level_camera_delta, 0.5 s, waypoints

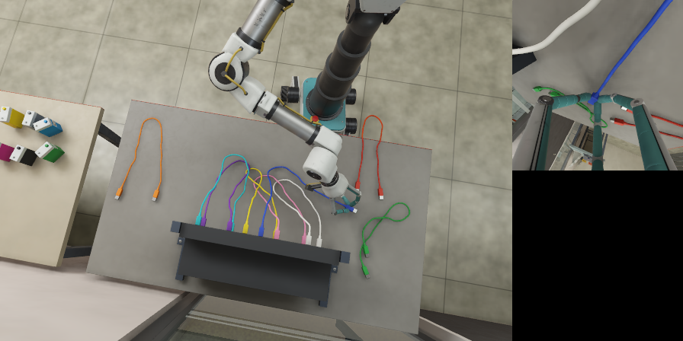R 322 1183 116, 50 81 -32, 50 3 87, 7, tips 0 -20 198, 6 2 198, -4 2 197. Base. Camera 1218, 0 98 20, 100 0 0

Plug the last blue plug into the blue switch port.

R424398500500531498501t500520494i490483492m510485493 B500500500
